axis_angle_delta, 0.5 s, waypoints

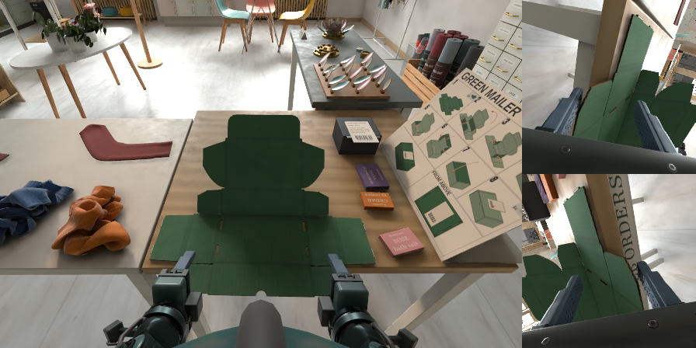R 350 -144 21, 85 -2 -52, -52 1 -85, 70. L 359 145 21, 86 -2 -52, 52 0 86, 65. Base. Head 0 43. Camera 112 0 528, 73 0 -68, 0 -100 0

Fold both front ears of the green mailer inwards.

right position: -0.5 0.0 0.3; rotation: 0.95 -0.15 -0.28 0.3; gripper: 2.9
left position: -0.5 0.0 0.3; rotation: 0.74 -0.02 0.67 0.1; gripper: 3.0
